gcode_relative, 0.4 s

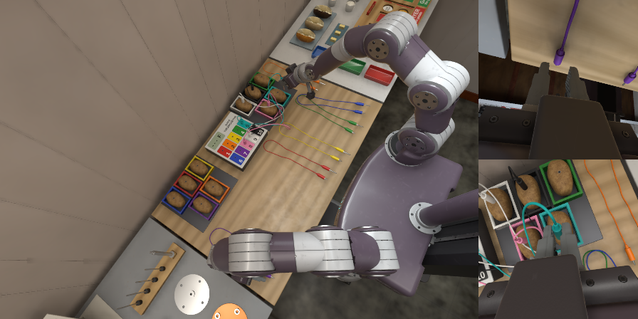R 565 -297 150, 61 -14 -78, -22 -98 0, 12. L 257 389 44, -58 -11 -81, 20 -98 0, 26. Base. Camera 247 344 1017, 30 -26 -92, -83 -54 -12

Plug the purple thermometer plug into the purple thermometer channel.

T1 G91 G1 X14.9 Y0.4 Z-22.2 A-3.2 B-10.7 C1.8 S0.5
T2 G91 G1 X-7.8 Y-1.1 Z-23.6 A-0.5 B2.8 C-0.5 S25.5
